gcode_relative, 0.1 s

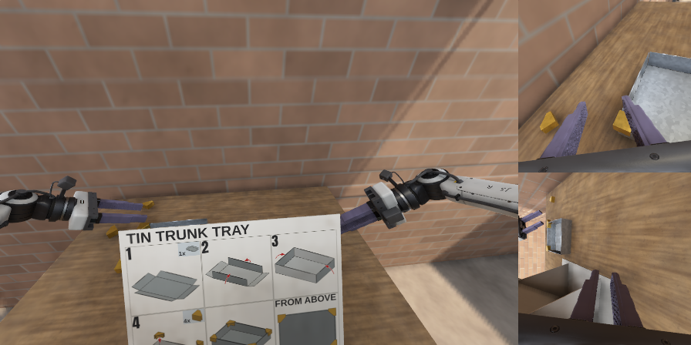R 541 -148 115, -12 78 -61, 10 -61 -79, 20. L 532 487 84, 60 -54 -59, -67 -75 0, 59. Base. Camera 158 14 531, 83 13 -54, 16 -99 0

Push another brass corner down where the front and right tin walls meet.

T2 G91 G1 X-8.0 Y21.6 Z-1.5 A-0.2 B-0.3 C1.6 S59.0
